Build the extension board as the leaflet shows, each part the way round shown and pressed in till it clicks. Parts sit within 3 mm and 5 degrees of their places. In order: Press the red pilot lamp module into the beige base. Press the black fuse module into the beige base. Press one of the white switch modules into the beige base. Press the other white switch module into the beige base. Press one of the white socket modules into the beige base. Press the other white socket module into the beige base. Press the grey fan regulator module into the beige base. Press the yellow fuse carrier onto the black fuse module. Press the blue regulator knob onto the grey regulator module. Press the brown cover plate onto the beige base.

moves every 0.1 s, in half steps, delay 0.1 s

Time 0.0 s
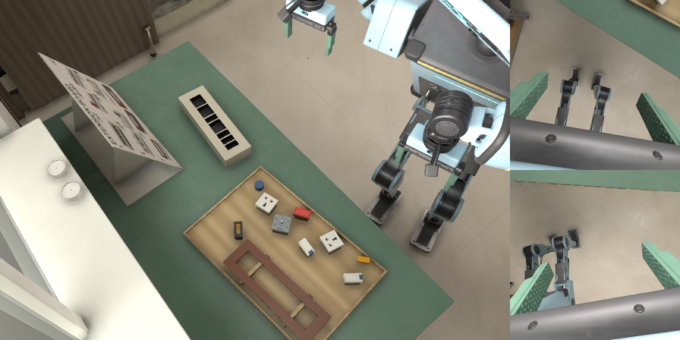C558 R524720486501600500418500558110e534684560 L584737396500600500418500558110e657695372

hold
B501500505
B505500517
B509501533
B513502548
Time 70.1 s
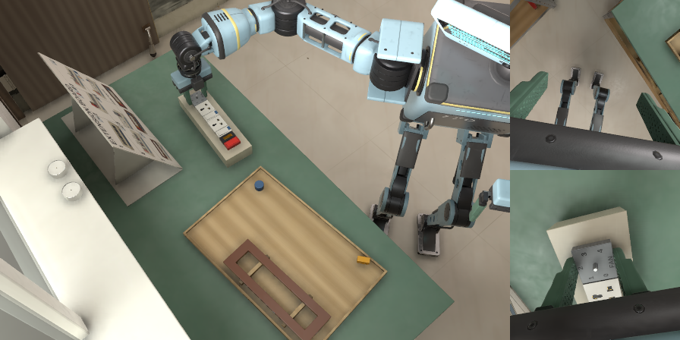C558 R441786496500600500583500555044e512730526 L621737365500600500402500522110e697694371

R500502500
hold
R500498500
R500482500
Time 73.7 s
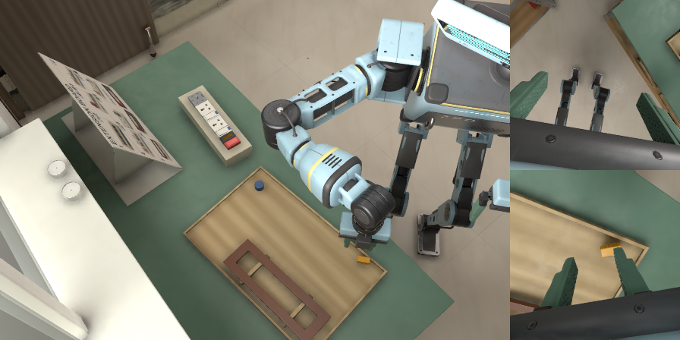C558 R554780368500600501598500481046e508735427 L621737365500600501402500522110e697695371

R510528490
R503518496
hold
hold
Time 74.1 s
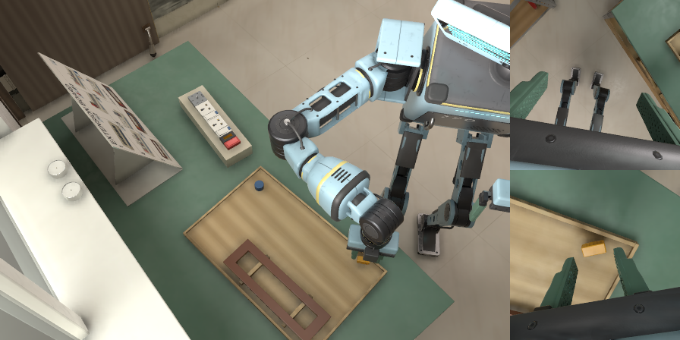C558 R557785365500600500598500480046e509737425 L621737365500600500402500522110e697695371

hold
R499506506500502500500
R498514512
R499518508500502500500
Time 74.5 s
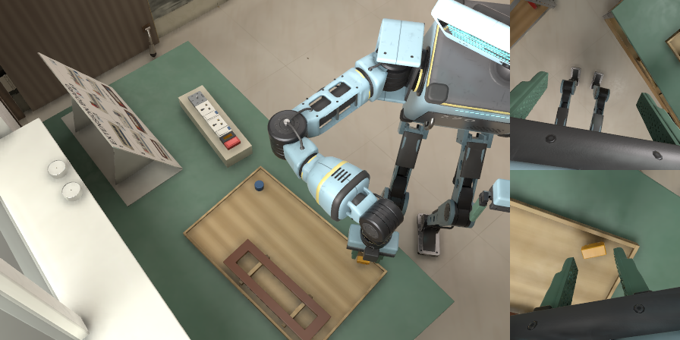C558 R557787366500600500598500479046e508737426 L621737365500600501402500522110e697695371

R500518502
R500518500
R500518500
R500514500
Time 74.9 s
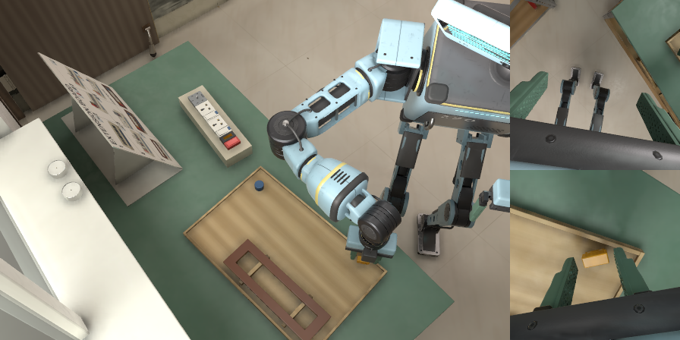C558 R557791366500600500598500479046e508739427 L621737365500600501402500522110e697695371

R500510500
hold
hold
R500500500500500500460
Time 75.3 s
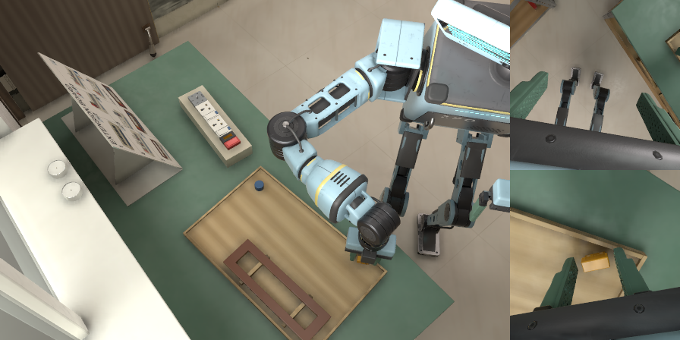C558 R557792366500600500598500479046e508740427 L621737365500600501402500522110e697695371

R500500500500500500460
R500500500500500500464
hold
R500498500
R500482500e498484500
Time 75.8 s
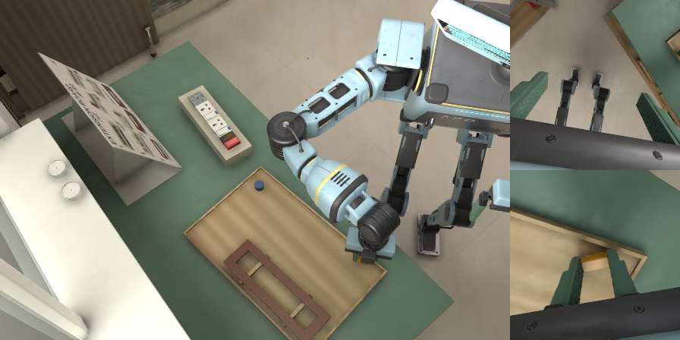C558 R557792366500600500598500479031e508740427 L621737365500600501402500522110e697695371

R498462502
R490444510500498500500
R478434521500494500500
R459436540500490500500
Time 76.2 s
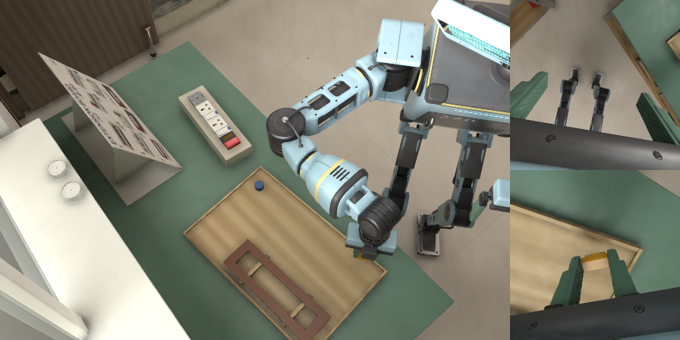C558 R555783368500600500598500480031e506734429 L621737365500600501402500522110e697695371

R441446559500488500500
R431460569500484500500
R426472575502482500500
R424480576502482500500
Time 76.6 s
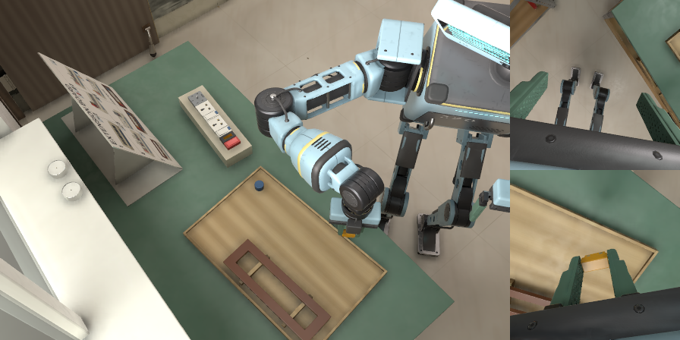C558 R542772381500600499600500491031e498731447 L621737365500600501402500522110e697695371

R424486574502480500500
R424490576502480500500
R424492576502480500500
R424492576500478500500
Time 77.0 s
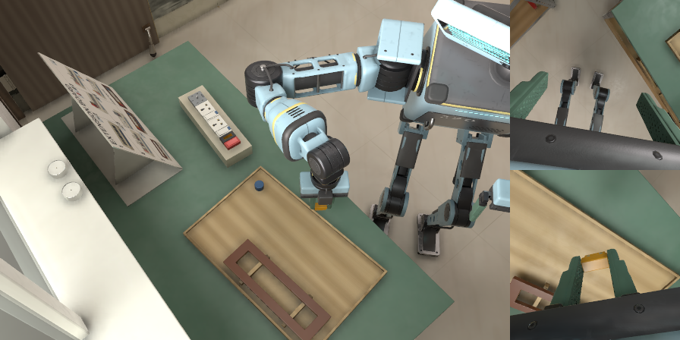C558 R525769398500600500600500506031e493730470 L621737365500600501402500522110e697695371

R424494576500476500500
R424496576502478500500
R424498576502478500500
R422498576500478500500e518500586
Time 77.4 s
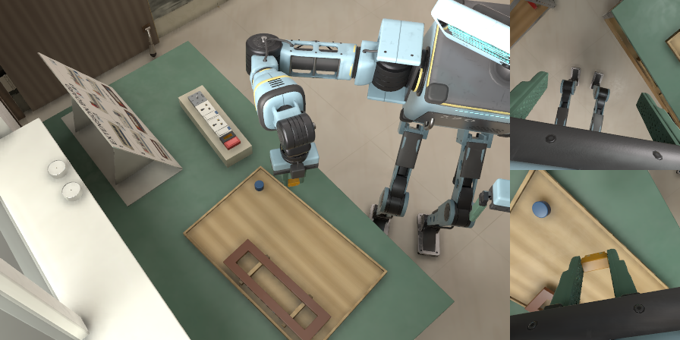C558 R508768415500600500597500523031e495728492 L621737365500600501402500522110e697695371

R422500578500478500500
R424502578502478500500
R424502578502478502500
R424504576500480502500
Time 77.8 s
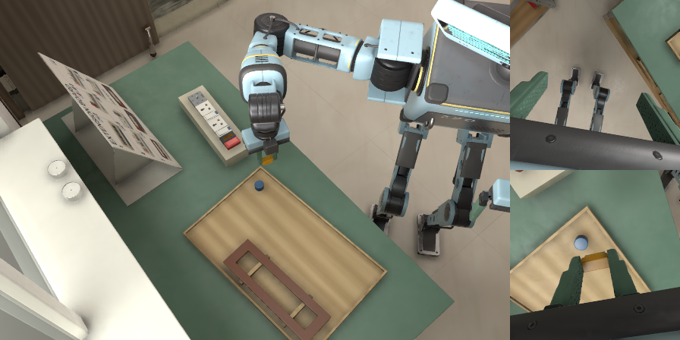C558 R491768433501600500592499539031e501728509 L621737365500600501402500522110e697695371

R424506576500482500500e527504553
R424510578502482500500e525506545
R428512575502484500500e521504534
R438518562502488500500
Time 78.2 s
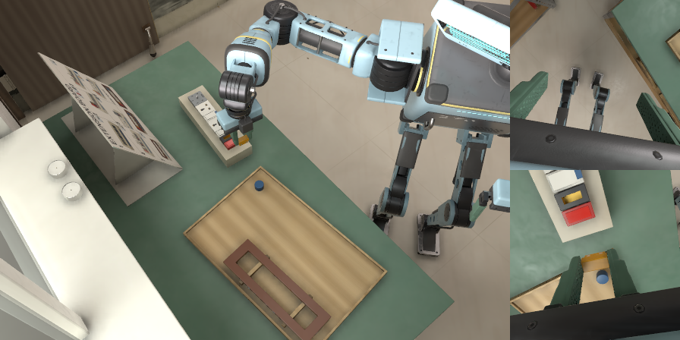C558 R475770450501600500586500552031e507729519 L621737365500600500402500522110e697695371

R453526547502492502500
R473530526500494502500
R490528508
R500518502
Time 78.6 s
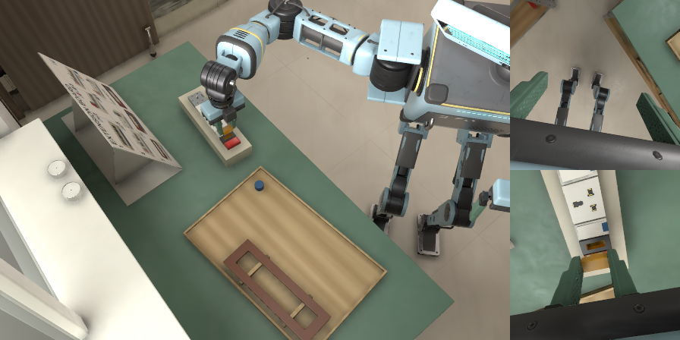C558 R466776458500600500582500557031e509729522 L621737365500600500402500522110e697695371

hold
hold
hold
R500506502500502500500
R501512504
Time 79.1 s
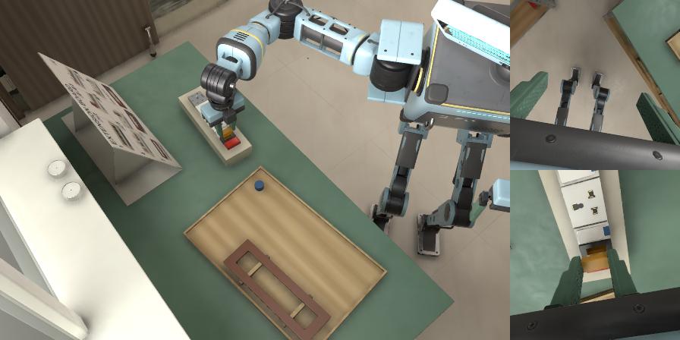C558 R466777458500600500583500556031e509729523 L621737365500600501402500522110e697695371

R501516504
R500518502
R500520500e500506500
R500522500e500506500
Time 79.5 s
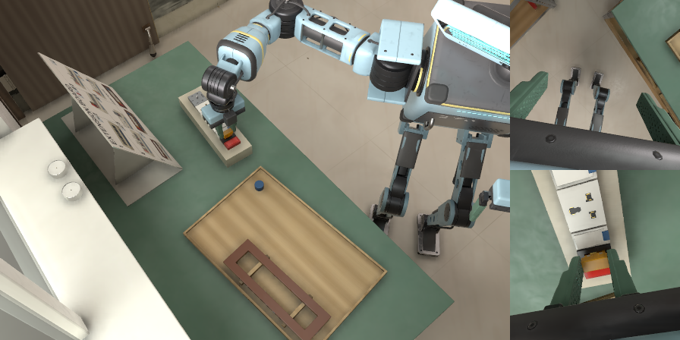C558 R466781459500600500583500556031e509729523 L621737365500600501402500522110e697695371

R500524500e500504500
R500526502e500502500
R500522500e498504498
R500518500
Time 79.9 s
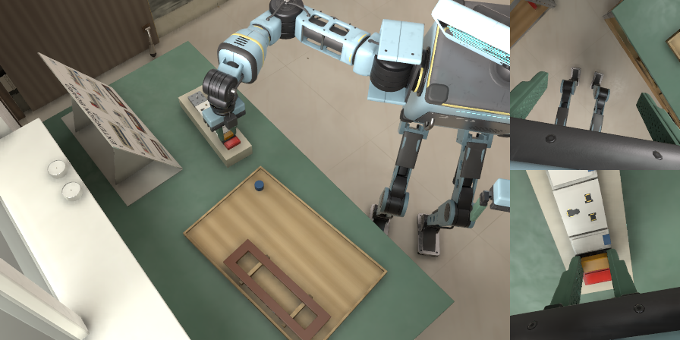C558 R466783459500600499583501556031e509730523 L621737365500600500402500522110e697695371

R500510500
R500502500
R500496500
R500488500
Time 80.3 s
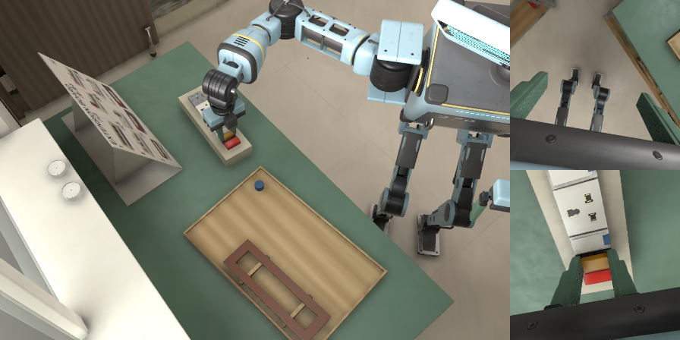C558 R466783459500600500583500556031e509730523 L621737365500600501402500522110e697695371

hold
hold
R500496498
hold
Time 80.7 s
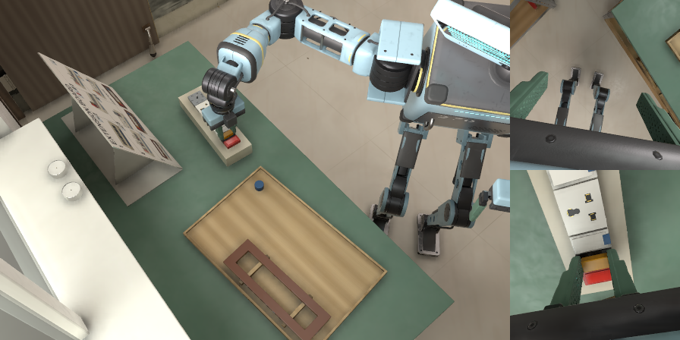C558 R466782459500600500583500556031e509729523 L621737365500600500402500522110e697695371

hold
R502502500
R502506500500500500514
R500504500
